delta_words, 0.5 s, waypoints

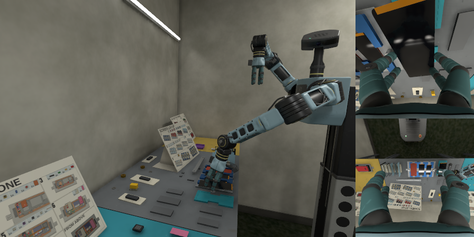R 447 -53 1110, 0 100 0, -31 0 -95, 112, tips 19 -66 131, 19 66 131, -19 66 131, -19 -66 131. L 180 444 889, -24 96 12, -46 0 -89, 71, tips 18 45 131, 19 -42 131, -19 -39 131, -19 40 131. Base. Camera 521, 0 15 99, 100 -2 0

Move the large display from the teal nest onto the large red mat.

R left 1 away 1 L right 56 up 19 away 188 tipaway 1 cw 2 close 15t500497500i500505500m500501500r500500500 B500500500
